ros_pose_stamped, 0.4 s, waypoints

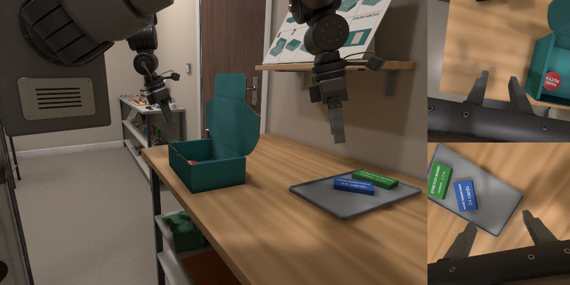R 538 -446 170, 11 -19 -97, -84 -54 1, 78. L 412 102 136, 33 -8 -94, -23 -97 0, 35. Base. Camera -18 -725 297, 58 77 -26, 80 -60 0
right_pose: {position: {x: 0.5385, y: -0.4465, z: 0.1703}, orientation: {x: 0.872, y: -0.477, z: 0.096, w: 0.058}}
right_gripper: {position: 0.0781}
left_pose: {position: {x: 0.4118, y: 0.1022, z: 0.1359}, orientation: {x: 0.978, y: -0.114, z: 0.174, w: 0.021}}
left_gripper: {position: 0.0348}
base: {forward: 0.0000, left: 0.0000, turn_left: 0.000}

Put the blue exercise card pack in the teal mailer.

right_pose: {position: {x: 0.6551, y: -0.4392, z: 0.0547}, orientation: {x: 0.848, y: -0.513, z: 0.113, w: 0.066}}
left_pose: {position: {x: 0.4120, y: 0.1024, z: 0.1358}, orientation: {x: 0.978, y: -0.114, z: 0.173, w: 0.021}}
